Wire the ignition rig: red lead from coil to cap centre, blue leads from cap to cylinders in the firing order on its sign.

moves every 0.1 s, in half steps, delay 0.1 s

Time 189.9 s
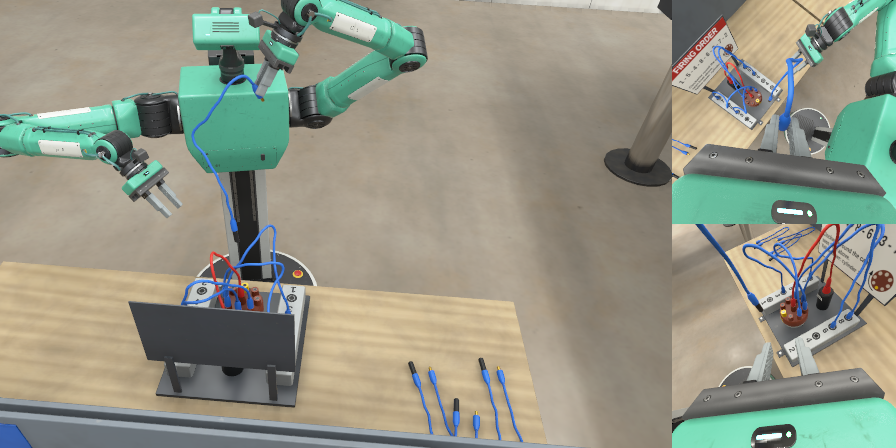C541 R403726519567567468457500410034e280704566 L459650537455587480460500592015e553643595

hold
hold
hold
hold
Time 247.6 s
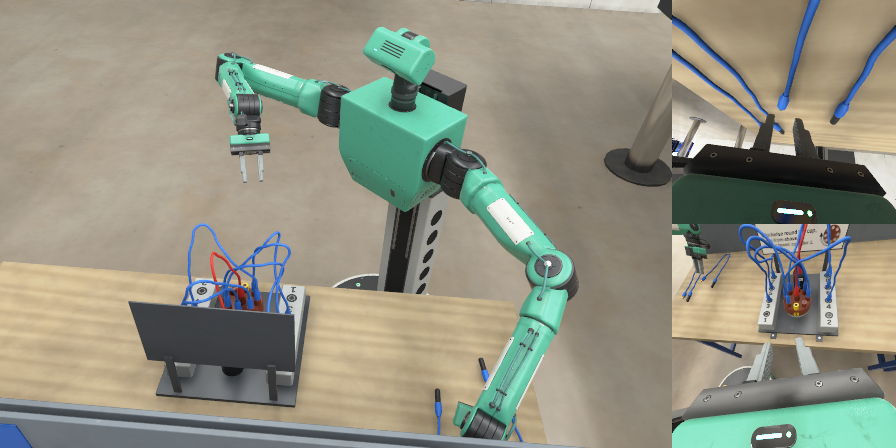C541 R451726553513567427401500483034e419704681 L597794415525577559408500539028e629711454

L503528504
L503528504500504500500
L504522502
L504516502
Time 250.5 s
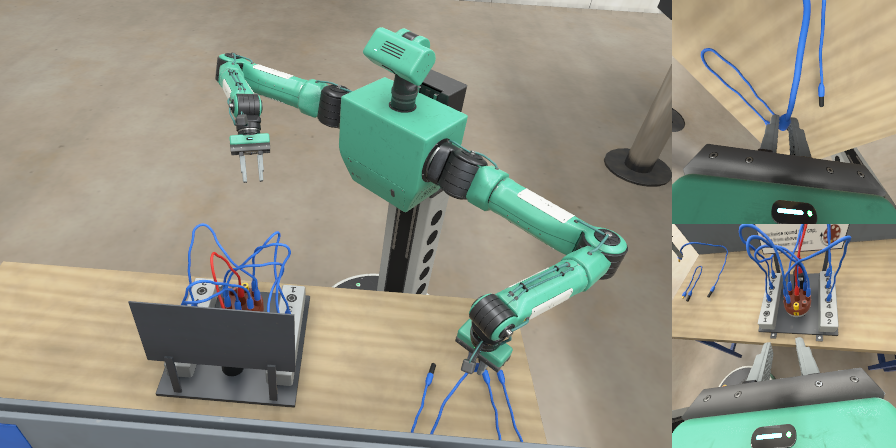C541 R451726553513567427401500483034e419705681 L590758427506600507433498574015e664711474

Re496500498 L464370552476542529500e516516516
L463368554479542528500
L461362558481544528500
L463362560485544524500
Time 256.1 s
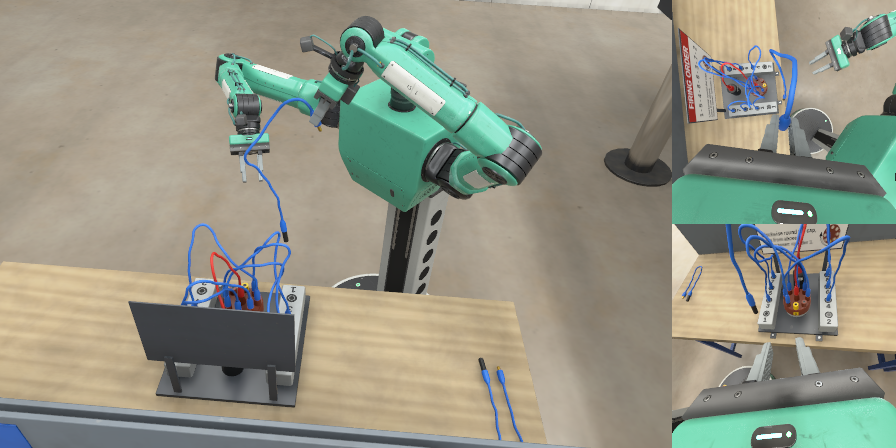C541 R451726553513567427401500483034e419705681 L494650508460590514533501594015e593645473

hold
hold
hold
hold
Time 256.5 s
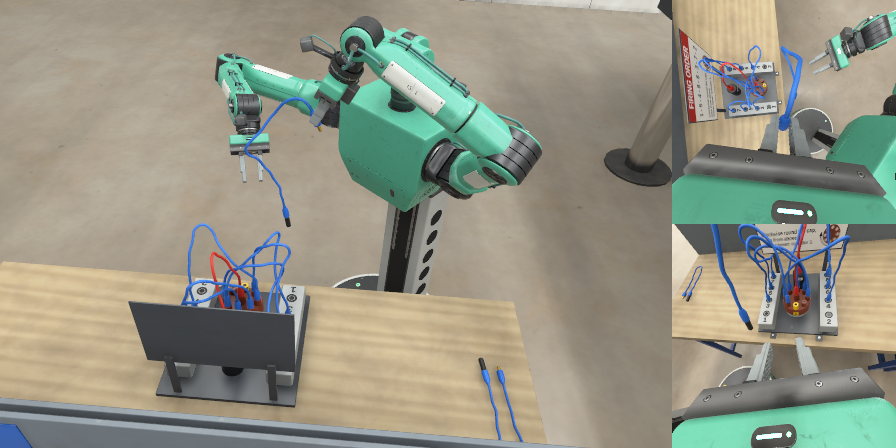C541 R451726553513567427401500483034e419705681 L494650508460590514533501594015e593645473

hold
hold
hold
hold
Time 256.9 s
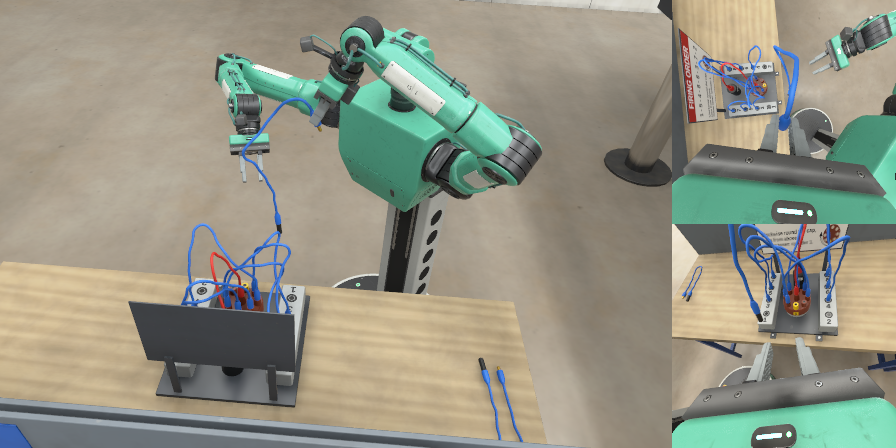C541 R451726553513567427401500483034e419705681 L494650508460590514533501594015e593645473

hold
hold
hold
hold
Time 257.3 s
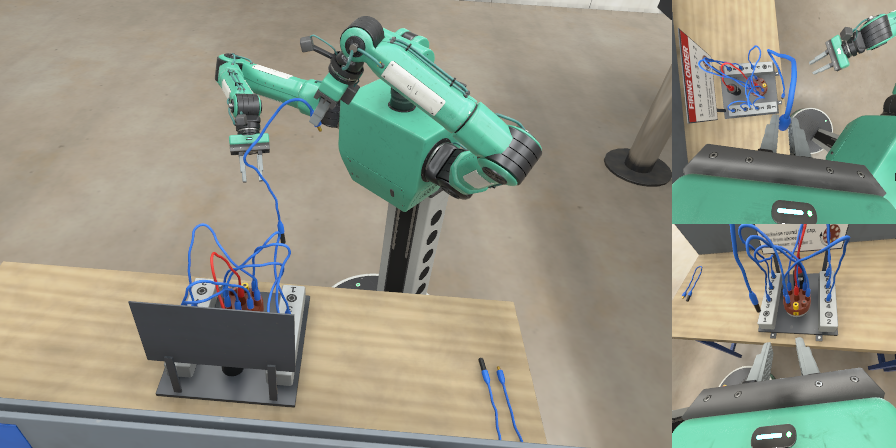C541 R451726553513567427401500483034e419705681 L494650508460590514533501594015e593645473

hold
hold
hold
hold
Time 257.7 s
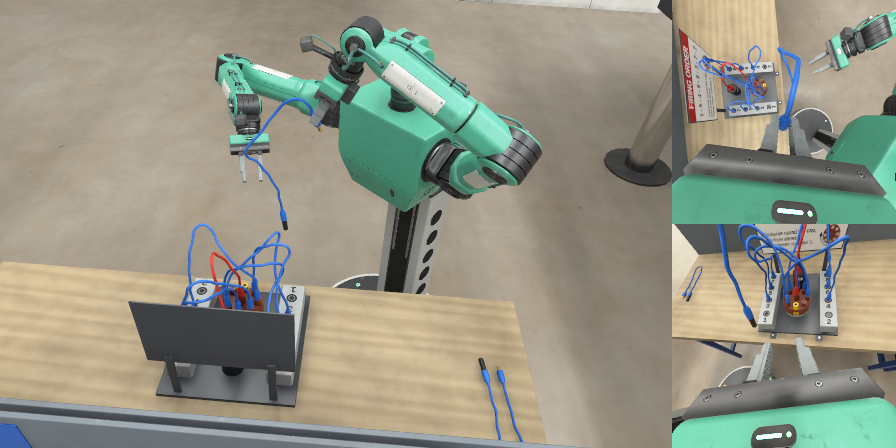C541 R451726553513567427401500483034e419705681 L494650508460590514533501594015e593645473

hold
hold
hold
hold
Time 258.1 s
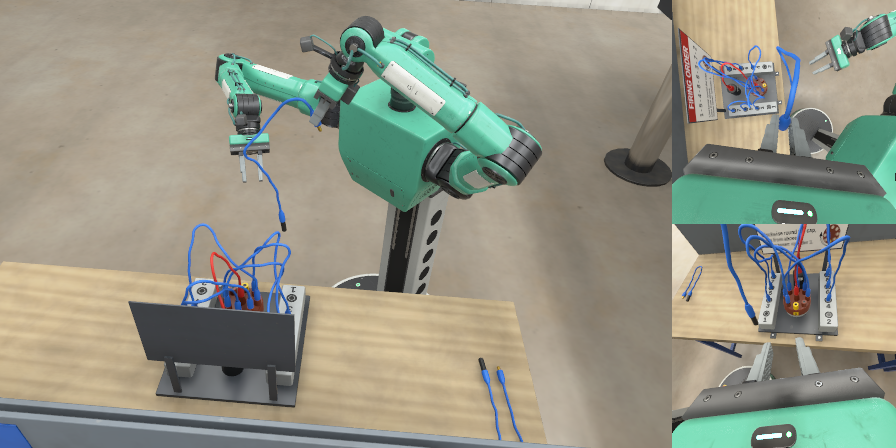C541 R451726553513567427401500483034e419705681 L494650508460590514533501594015e593645473

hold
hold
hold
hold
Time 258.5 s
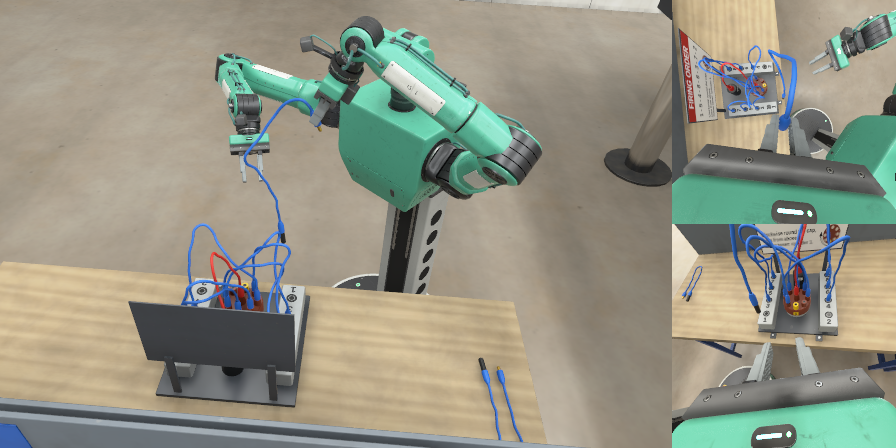C541 R451726553513567427401500483034e419705681 L494650508460590514533501594015e593645473

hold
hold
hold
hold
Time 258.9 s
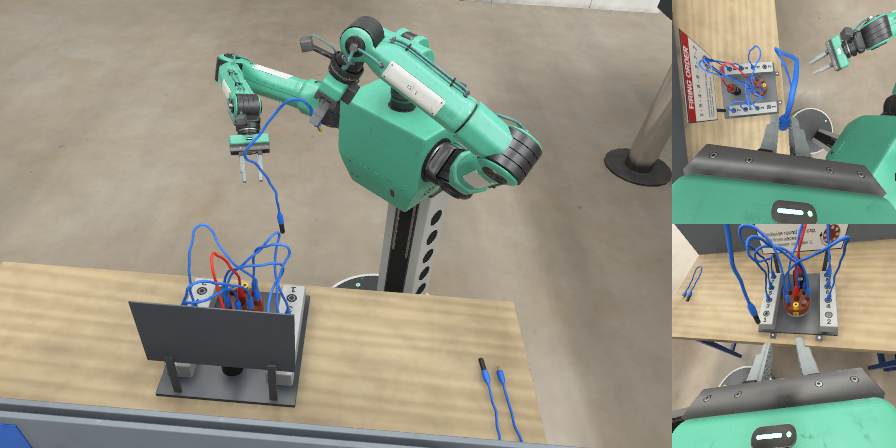C541 R451726553513567427401500483034e419705681 L494650508460590514533501594015e593645473

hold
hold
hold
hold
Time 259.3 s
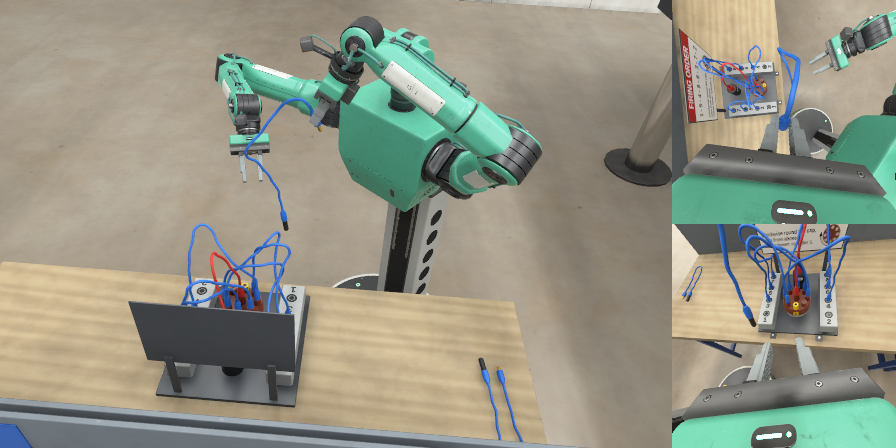C541 R451726553513567427401500483034e419705681 L494650508460590514533501594015e593645473

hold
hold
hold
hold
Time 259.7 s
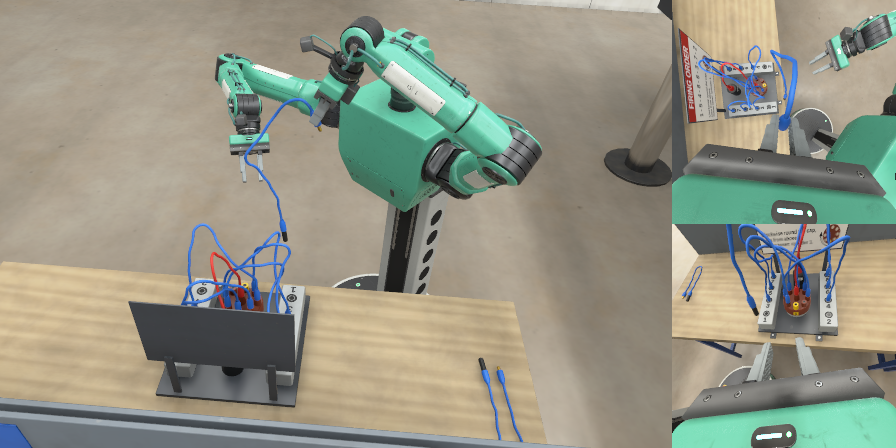C541 R451726553513567427401500483034e419705681 L494650508460590514533501594015e593645473

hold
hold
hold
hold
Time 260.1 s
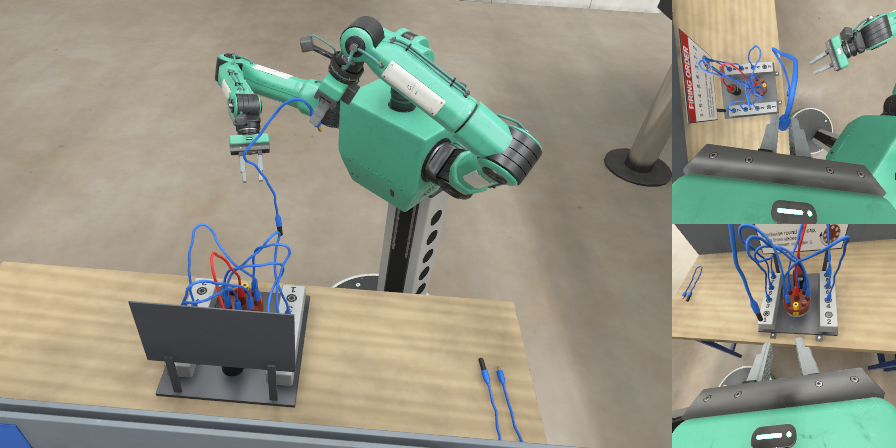C541 R451726553513567427401500483034e419705681 L494650508460590514533501594015e593645473

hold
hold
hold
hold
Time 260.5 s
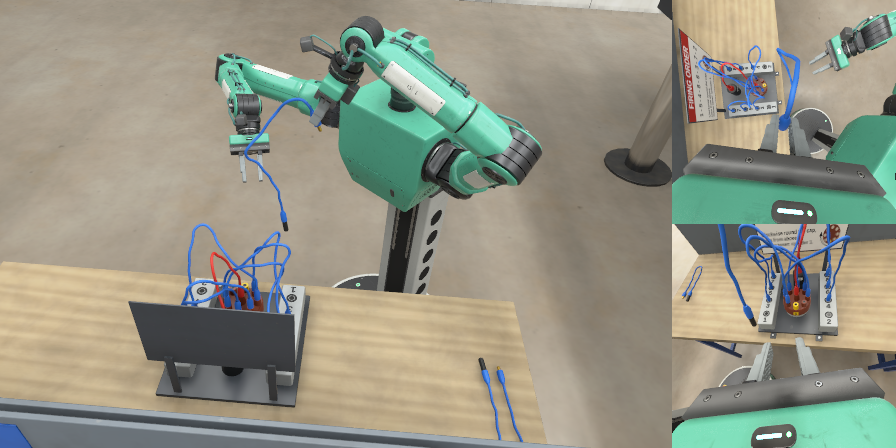C541 R451726553513567427401500483034e419705681 L494650508460590514533501594015e593645473

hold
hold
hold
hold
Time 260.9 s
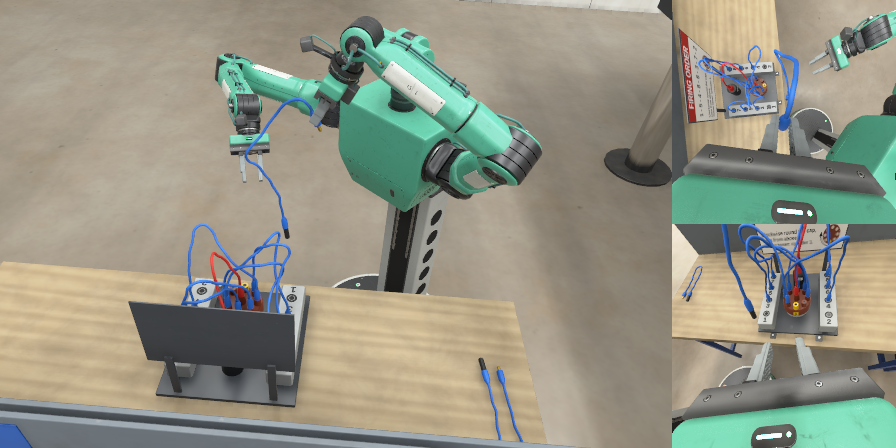C541 R451726553513567427401500483034e419705681 L494650508460590514533501594015e593645473

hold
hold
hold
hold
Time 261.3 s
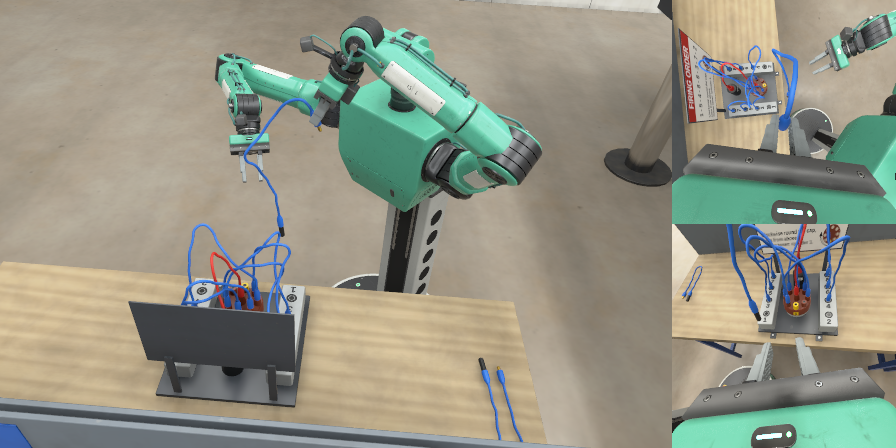C541 R451726553513567427401500483034e419705681 L494650508460590514533501594015e593645473

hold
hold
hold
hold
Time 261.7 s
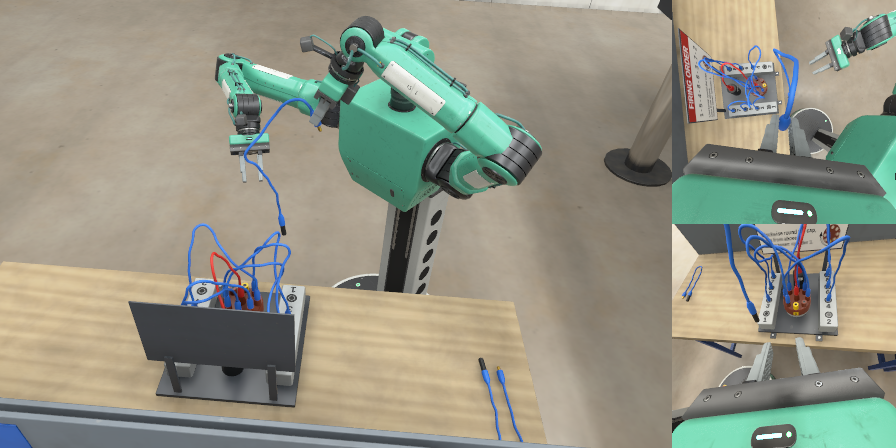C541 R451726553513567427401500483034e419705681 L494650508460590514533501594015e593645473

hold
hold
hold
R516492484502488498500
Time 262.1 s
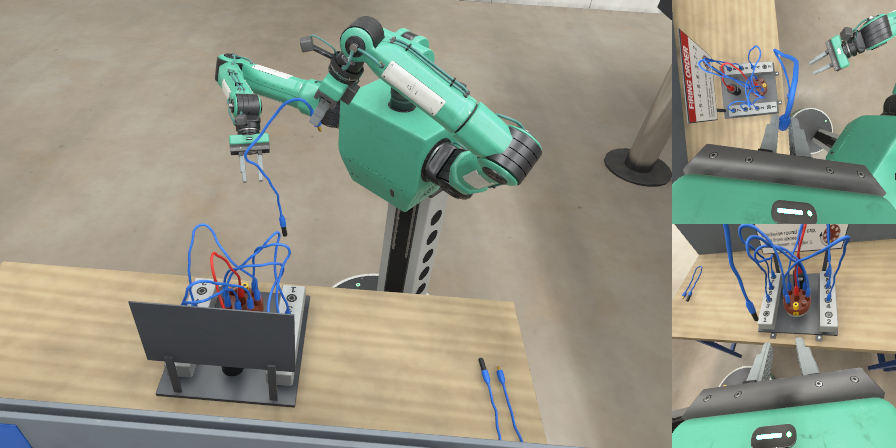C541 R451726553513567427401500483034e419705681 L494650508460590514533501594015e593645473

R530490465504474497500
R547504443507460495500e466492415
R561524431509452493500e463500389
R563542429509452493500e468508379
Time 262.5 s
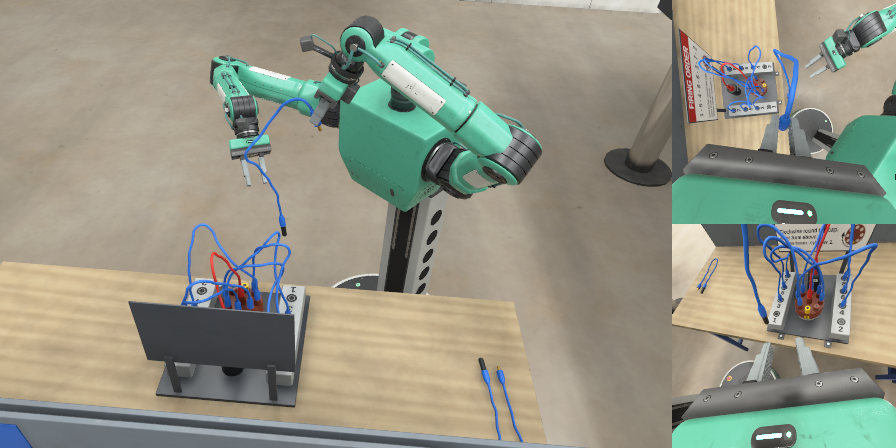C541 R456726547526569432406503467034e415704671 L494650509460590514533501594015e593645473

R558552438507458495500
R546546453504466497500
R534532470504476497500
R520516486502488498500
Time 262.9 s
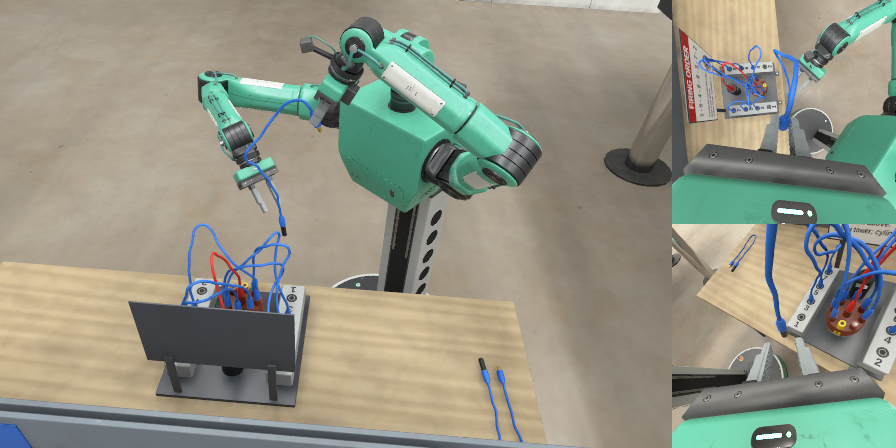C541 R467735533548571448421510440034e409707648 L494651508460590514533501594015e593645473

hold
hold
hold
hold
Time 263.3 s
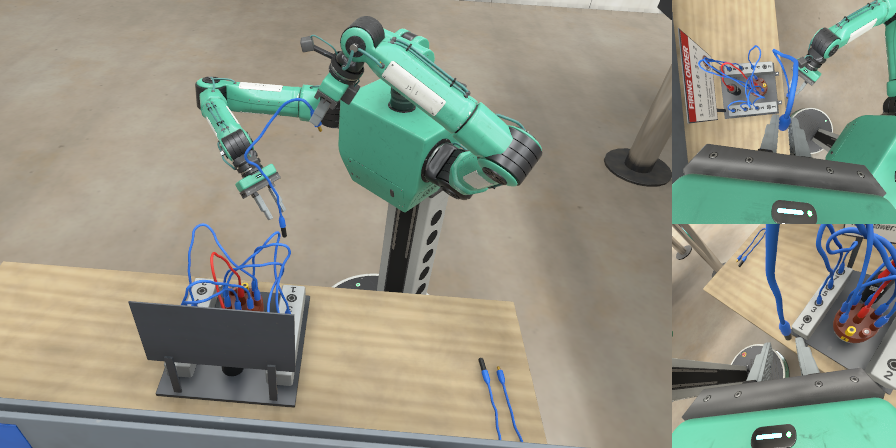C541 R469738531551571452424511436034e409708644 L494650508459590514533501594015e593645473

hold
R502498500
R502498500
R502498498
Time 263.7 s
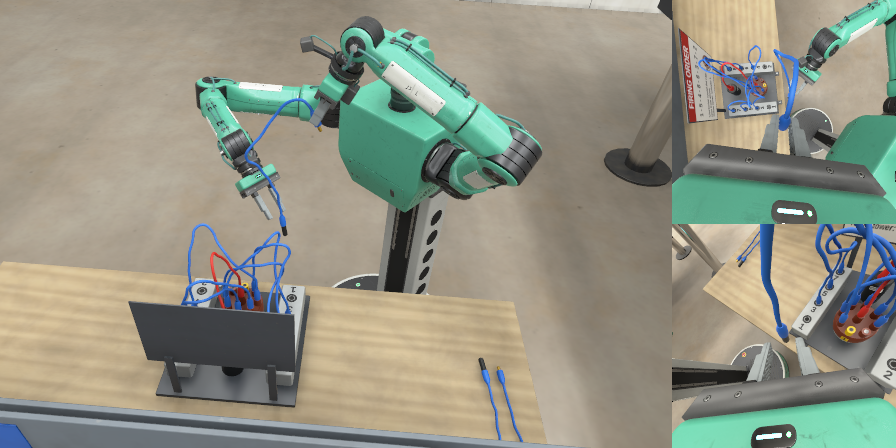C541 R469738531551571451424511436034e409708644 L494651508460590514533501594015e593645473

hold
hold
R504498500
hold
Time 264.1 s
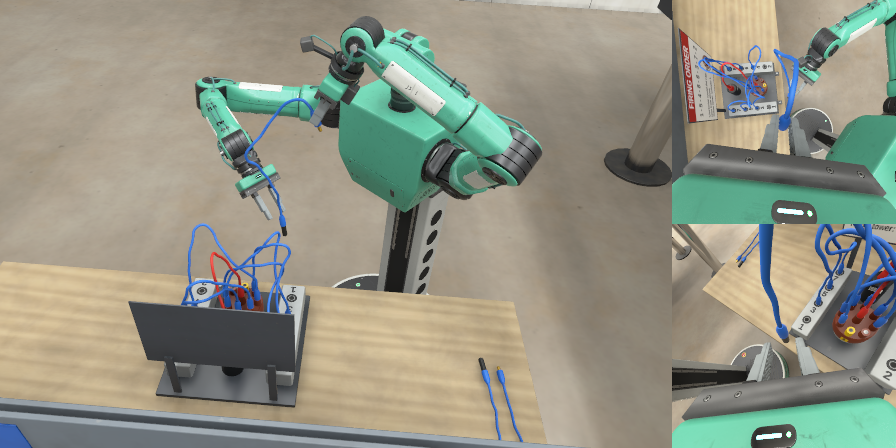C541 R469738531551571451424511436034e409708644 L494651508460590514533501594015e593645473

hold
hold
hold
R504498500498510500500
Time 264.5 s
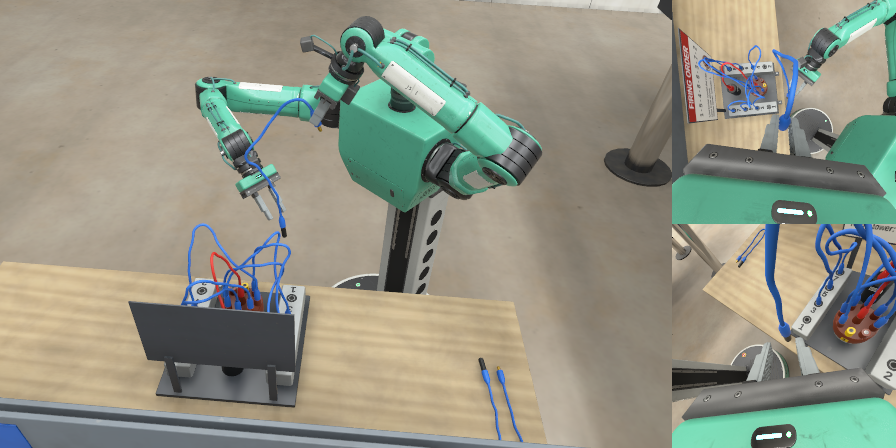C541 R469738531551571451424511436034e409708644 L494650508460590514533501594015e593645473

R508498497496522498500
R515502490494526497500
R519504478496522500500
R517504476498514500500e499486476
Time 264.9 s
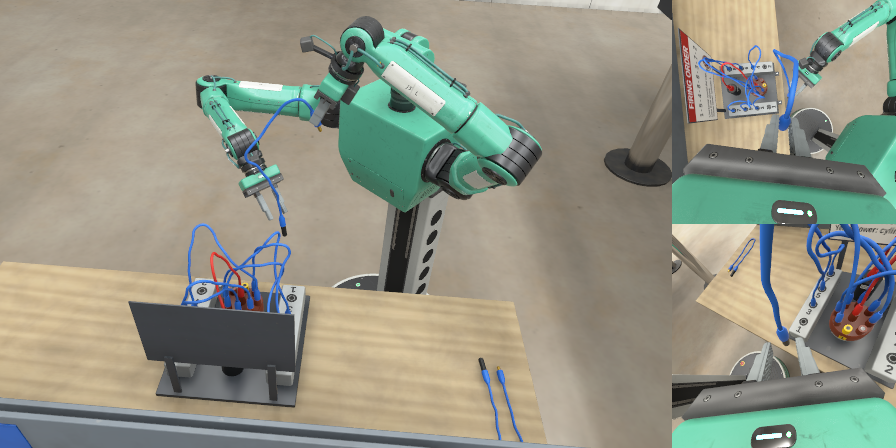C541 R471738530546569444417511445034e409707645 L494650508460590514533501594015e593645473

R514502482
R507500491
hold
hold
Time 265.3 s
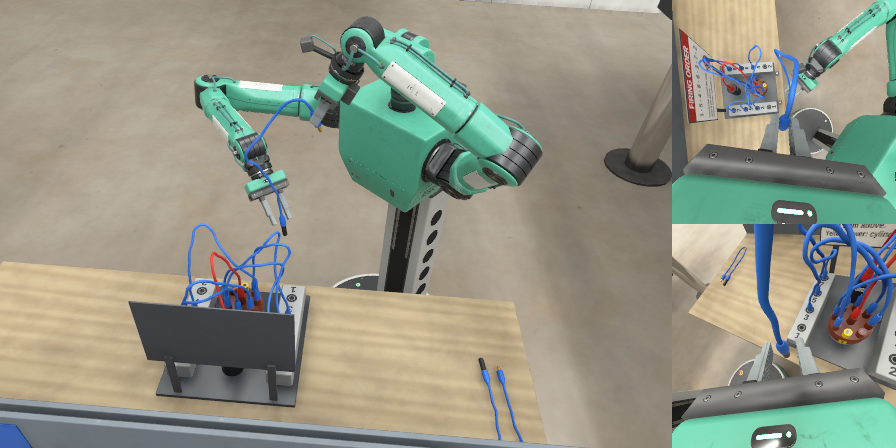C541 R473739526542569441414511451034e409705641 L494651508460590514533501594015e593645473

hold
hold
hold
hold
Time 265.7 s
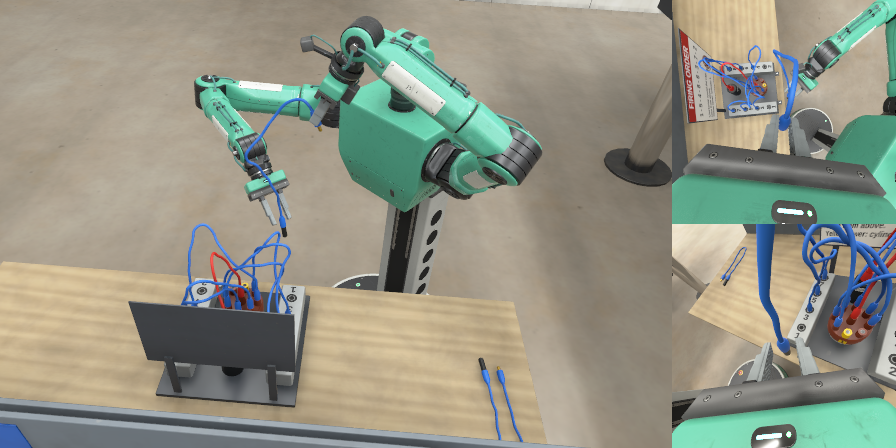C541 R473739526542568441414511451034e409705641 L494650508459590514533501594015e593645473

R502498500500500500466
hold
R504498502
hold
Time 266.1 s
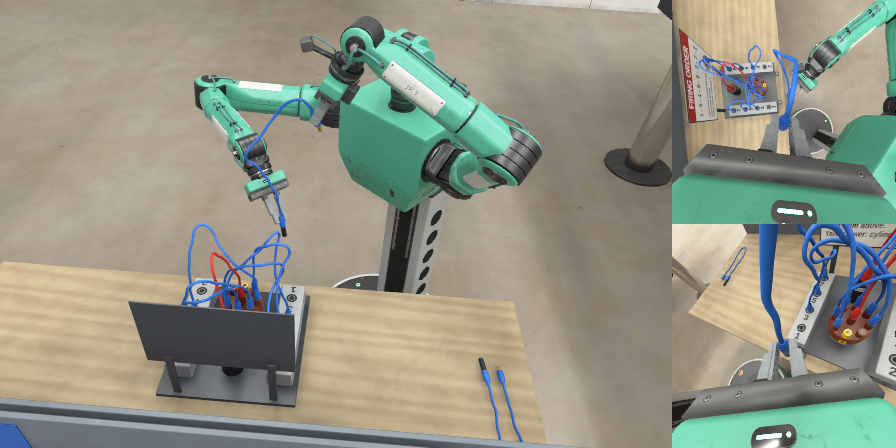C541 R473739526542568441414511451015e409705641 L494650508460590514533501594015e593645473

hold
hold
R476500499500500502500 L494520503502492502500
R444504497 L481548504501484506500
R410506497500502502500 L466580502503474508500e508514487
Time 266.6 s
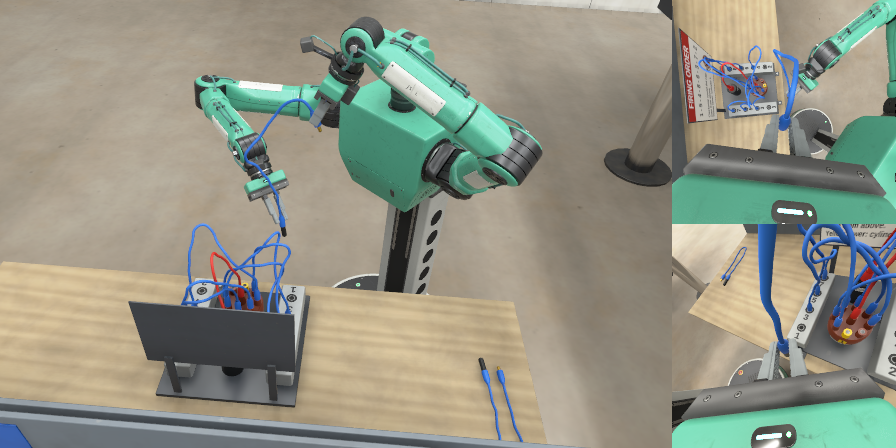C541 R470739526542569441414510450015e409707643 L493654509458590513530500595015e594646472

R388508497498502504500 L455600503503466510500e505512489
R374508495498502504500 L453610504501462512500e499512490
R372510495500504504500 L453612504500462514500e489508495
R374508495500504504500 L455612503500462514500e480502500
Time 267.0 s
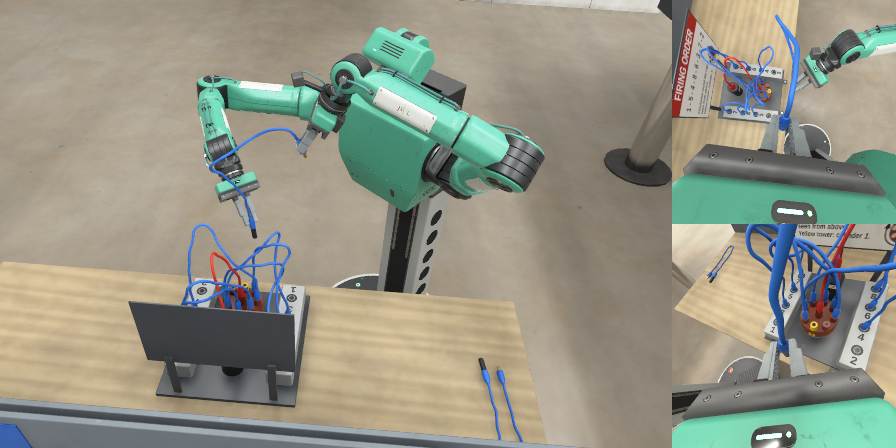C541 R445741524540569440413508451015e409710649 L484675509449586502506501600015e594648471

R374508495499504506500 L456612501498462514500e467496506
R376514493499504506500 L456612501496464514500e452490512
R384522490499504506500 L456612501496464514500e439486519
R418552478497504506500 L456612501497462512500e422486525
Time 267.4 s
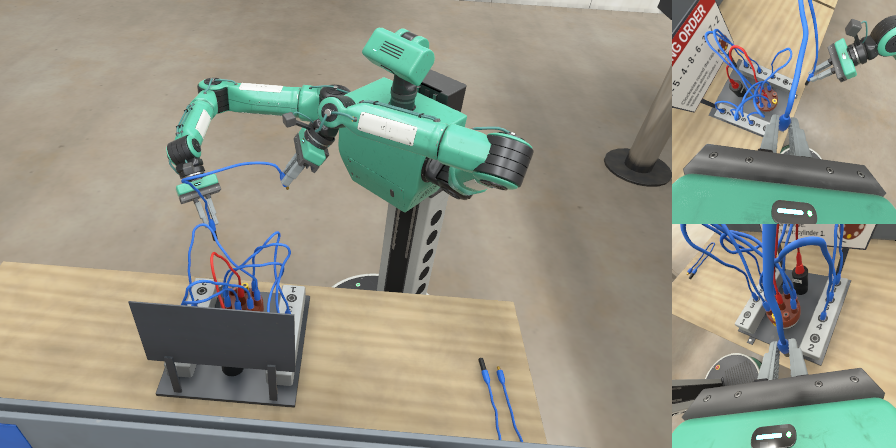C541 R418743523536570438412505453015e409713648 L474699509443581487480501598015e585646473

R456580462497504508500 L456612501497462512500
R496590451 L456612499494462513500
R521578444498504504500 L458612499492462513500
R533562440e501522444 L460612499492462513500e373530535
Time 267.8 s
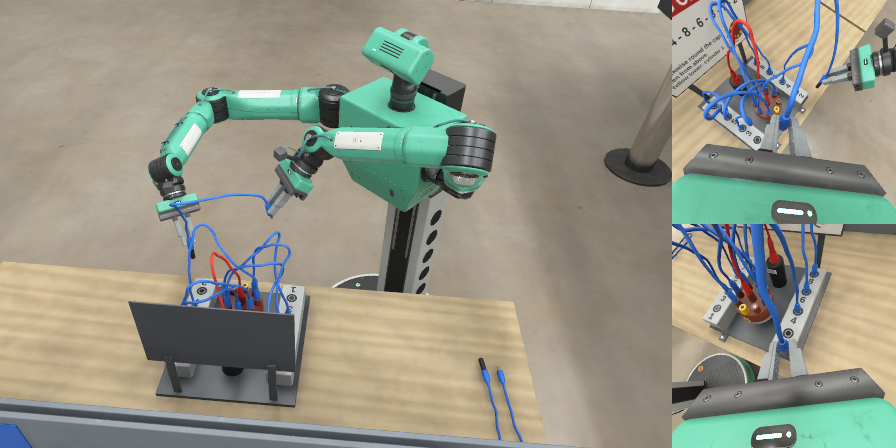C541 R410759515533570437411501455015e409721640 L464723509442576470454501589015e564646479

R535548442 L460610501493462511500e371544537
R528532453500500502500 L460610501493462511500e370560539
R522522466 L460610499491462511500e374572539
R512508483 L459600489491466509500e391578537
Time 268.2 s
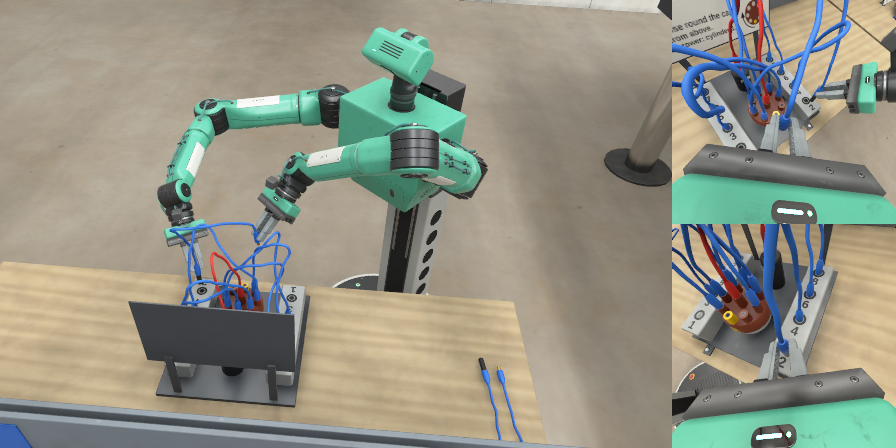C541 R415768505532570436410500456015e409723632 L456744509447571453434500575015e545653485

L456584477491470507500e414576530
L456560461493478505500e442564515
L460538449496486503500e468548502
L470518450498492502500e487532494
